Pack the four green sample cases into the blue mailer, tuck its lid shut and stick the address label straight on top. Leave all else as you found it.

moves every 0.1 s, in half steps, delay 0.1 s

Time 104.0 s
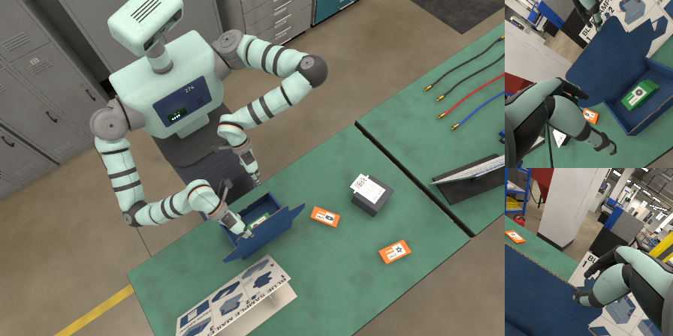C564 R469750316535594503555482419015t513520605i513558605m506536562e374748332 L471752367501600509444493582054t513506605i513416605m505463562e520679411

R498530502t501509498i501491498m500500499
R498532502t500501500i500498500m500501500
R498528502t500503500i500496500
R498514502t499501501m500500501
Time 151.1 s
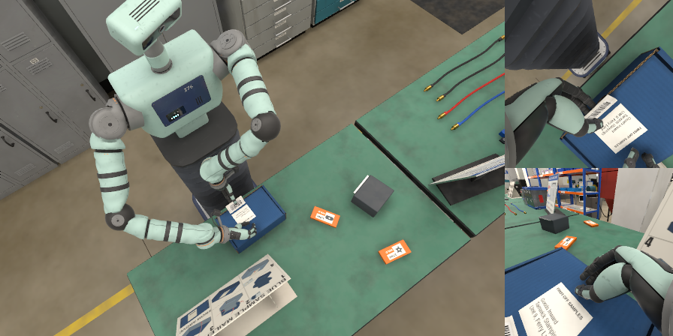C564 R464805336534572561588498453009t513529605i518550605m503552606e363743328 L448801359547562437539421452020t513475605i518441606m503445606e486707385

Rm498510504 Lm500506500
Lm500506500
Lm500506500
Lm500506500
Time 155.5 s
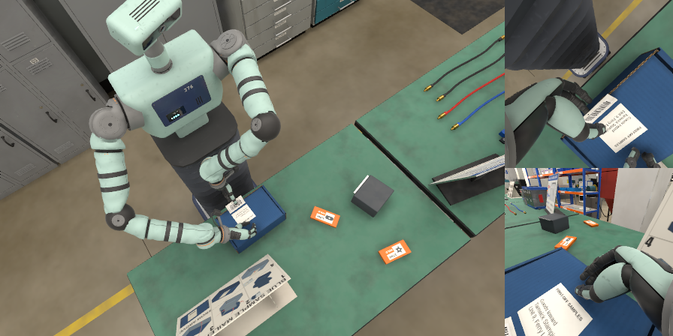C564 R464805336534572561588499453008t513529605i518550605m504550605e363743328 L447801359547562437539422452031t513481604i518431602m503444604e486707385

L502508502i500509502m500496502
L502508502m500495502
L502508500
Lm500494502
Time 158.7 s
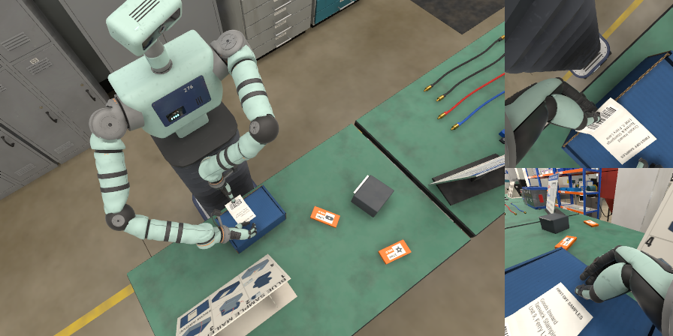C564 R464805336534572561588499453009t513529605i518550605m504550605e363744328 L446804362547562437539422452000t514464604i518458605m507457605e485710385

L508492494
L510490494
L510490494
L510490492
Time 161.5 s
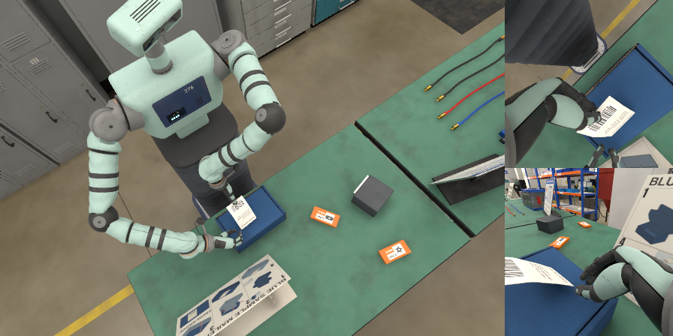C564 R447798326533572561588499453009t513529605i518550605m503551605e346738327 L450788354547562437539422452000t515465604i518458605m506458605e490696386

R440472504502496502500 L519498481
R456476503502496502500e462474499 L519498477500504498500m500509494
R472484505 L516498484
L508498494m501508495
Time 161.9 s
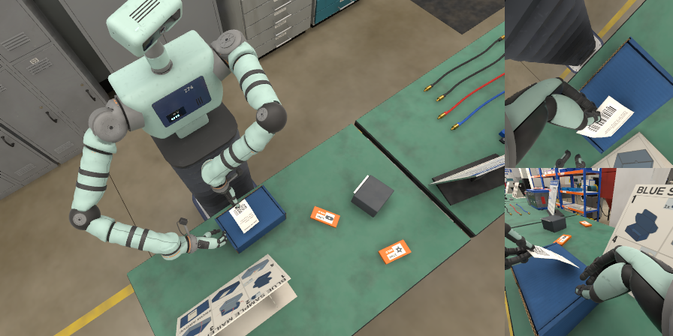C564 R436793326531572562590500456009t513529605i518550605m503551605e337734327 L453788350546562436537421450000t514465604i518458605m504458605e491696386

Lm502506497
hold
L500498504500500498500m500510494
Lm501509495
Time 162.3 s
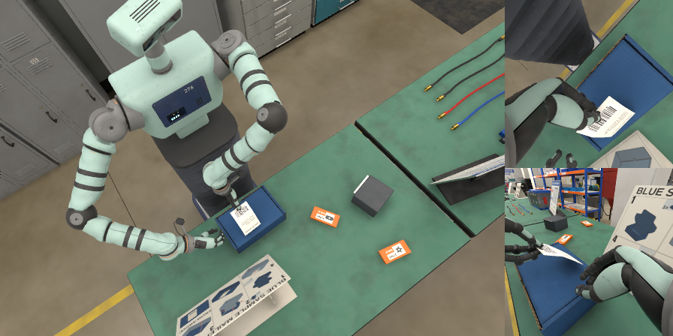C564 R435793326530572563590500456009t513529605i518550605m503551605e336733327 L454788348546561436536421450000t514464604i518457605m503458605e491696386

L500496502500500500500
Lm503507496
hold
L502498504m501509495
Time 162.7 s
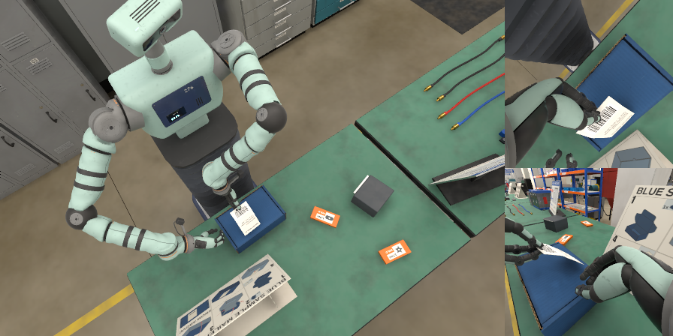C564 R435793326530572563590500456009t513529605i518550605m503551605e336733327 L454788348546561436536421450000t514464604i518457605m503458605e491696386

hold
R500496504
L500498504
R500496504
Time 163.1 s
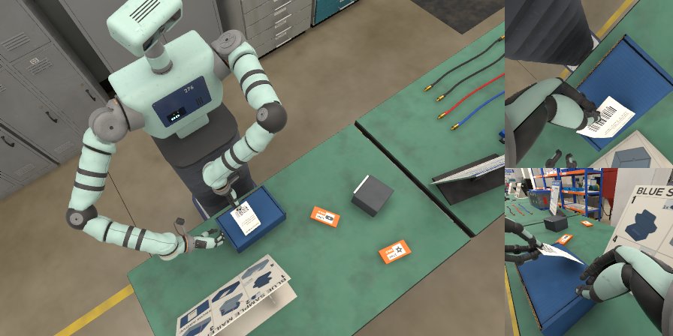C564 R435793326530572563590500456009t513529605i518550605m503551605e336733327 L454788348546561436536421450000t514464604i518457605m503458605e491696386

hold
hold
L500504506502504496500
L498510510504508494500
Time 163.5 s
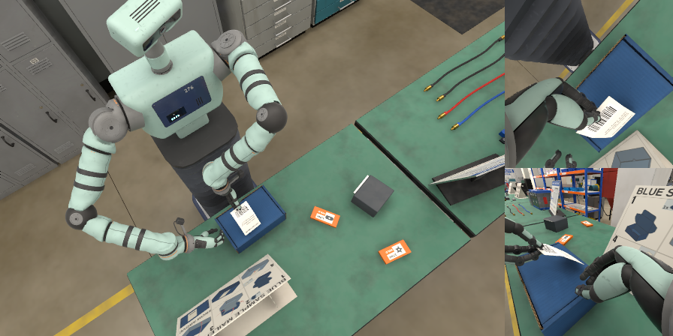C564 R435793326530572563590500456009t513529605i518550605m503551605e336733327 L454788349546561436535421450000t514464604i518457605m503458605e491696386

L496514508504506496500
L496516506t501472484i497520489
L496518510
L492518514e490510496
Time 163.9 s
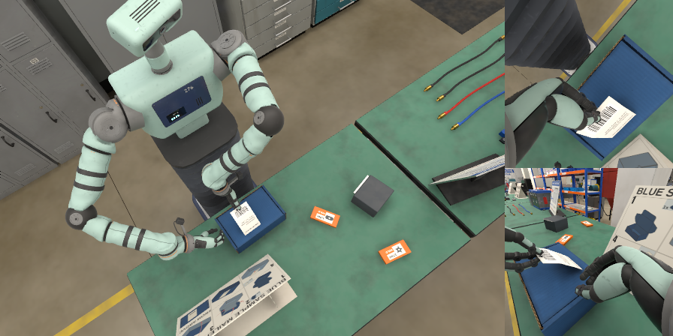C564 R435793326530572563590500456009t513529605i518550605m503551605e336733327 L454792350546562436532421447000t514464604i518457605m503458605e489698385

L492520514
L492520512
L492520512
L494520512
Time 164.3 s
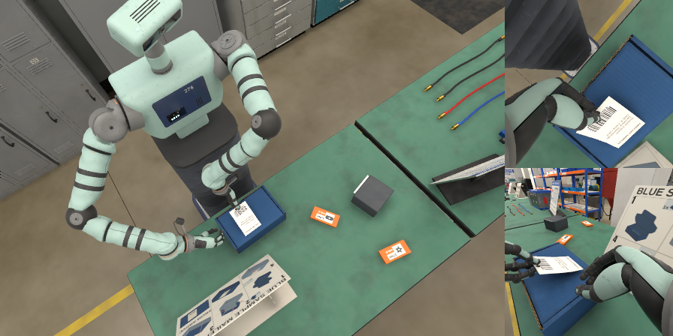C564 R435793326530572563590500456009t513529605i518550605m503551605e336733327 L452797352546562436532421447000t514464604i518457605m503458605e487702384

L496522510
L496522510
L494522510
L496522508
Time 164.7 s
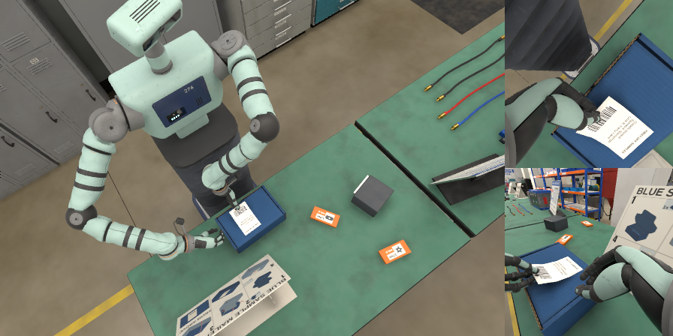C564 R435793326530572563590500456009t513529605i518550605m503551605e336733327 L451802354546562436532421447000t514464604i518457605m503458605e485706384

L498512506
hold
hold
hold
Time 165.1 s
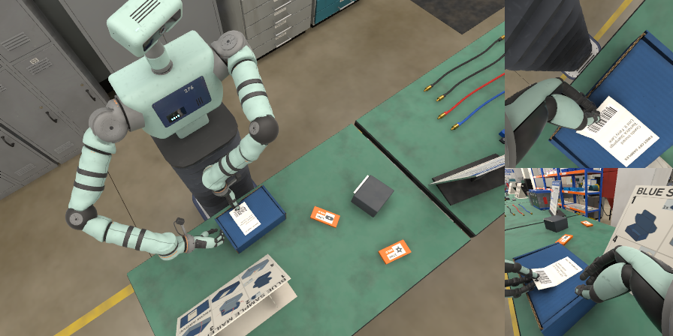C564 R435793326530572563590500456009t513529605i518550605m503551605e336733327 L450805354546562436532421447000t513464604i518457605m503458605e484709384

hold
hold
L498496504
hold
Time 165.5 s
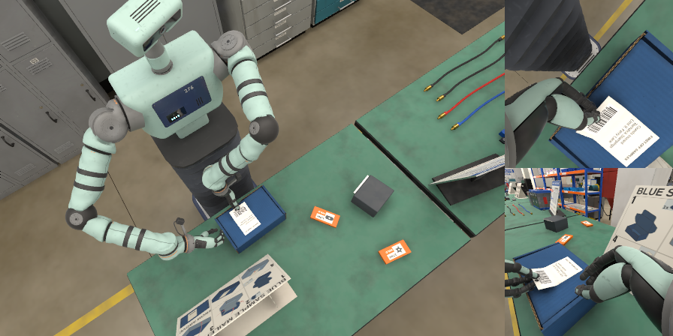C564 R435793326530572563590500456009t513529605i518550605m503551605e336733327 L450805354546562436532421447000t513464604i518457605m503458605e484709384

hold
hold
R514502514
R531506525 Lt501473485i497521489
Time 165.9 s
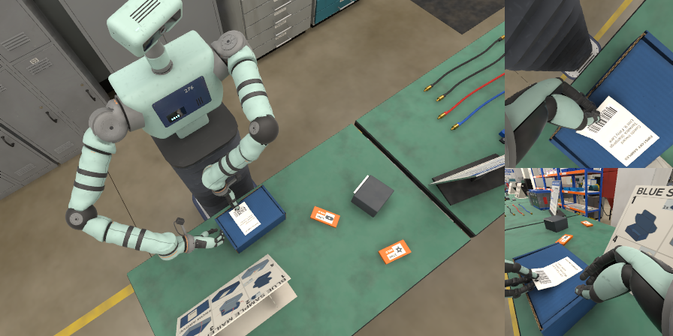C564 R435793327530572563590500456009t513529605i518550605m503551605e336733327 L450805354546562436532421447000t513464604i518457605m503458605e484709384

R545510537
R555514545498502500500
R557516548
R557516548
